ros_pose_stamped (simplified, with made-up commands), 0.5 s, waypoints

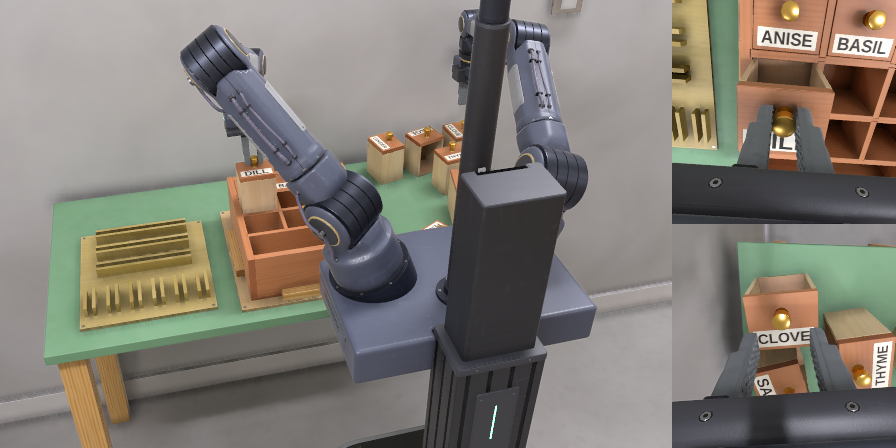R 667 -302 170, 0 0 -100, -99 -11 0, 40. L 452 300 228, 0 -1 -100, -1 -100 1, 18. Base. Camera -1039 509 1147, 78 -21 -59, -26 -97 0
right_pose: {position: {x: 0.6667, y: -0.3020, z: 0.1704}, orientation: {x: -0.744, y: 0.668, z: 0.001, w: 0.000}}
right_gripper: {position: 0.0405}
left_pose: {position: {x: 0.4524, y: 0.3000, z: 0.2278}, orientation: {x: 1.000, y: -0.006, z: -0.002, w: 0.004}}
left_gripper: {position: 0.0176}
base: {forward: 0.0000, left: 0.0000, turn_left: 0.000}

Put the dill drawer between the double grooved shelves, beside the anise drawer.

left_pose: {position: {x: 0.4522, y: 0.2990, z: 0.1852}, orientation: {x: 1.000, y: -0.006, z: -0.002, w: 0.004}}
left_gripper: {position: 0.0000}
base: {forward: 0.0001, left: 0.0000, turn_left: 0.000}
